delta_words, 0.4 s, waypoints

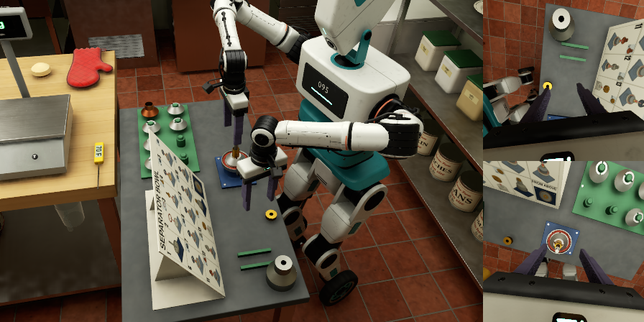R 4 902 1045, 0 100 -1, -34 1 94, 84. L 83 933 786, 0 100 0, -88 0 -48, 68. Base. Camera 1953, 3 70 71, 100 -4 0

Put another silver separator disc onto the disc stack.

R left 109 down 7 away 108 ccw 1 L left 1 away 1 B500500500
